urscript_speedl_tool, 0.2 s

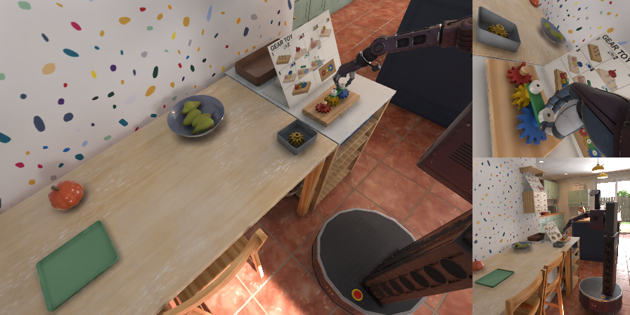R 405 712 885, 1 100 0, -98 1 22, 19, tips 12 23 104, 20 56 105, 5 55 104, -8 34 52, -17 33 47. Base. Camera 809, -9 81 59, 99 11 0

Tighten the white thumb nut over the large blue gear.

speedl(in_tool([0.005, -0.001, 0.000, 0.00, 0.00, 1.11]), a=5)
rq_move(239)
set_thumb([0.003, -0.010, 0.005])
set_index([0.001, 0.004, 0.005])
set_middle([0.001, 0.007, 0.004])
set_ring([0.000, 0.000, -0.008])
set_little([-0.002, -0.001, -0.009])
set_base([0.000, 0.000, 0.00])
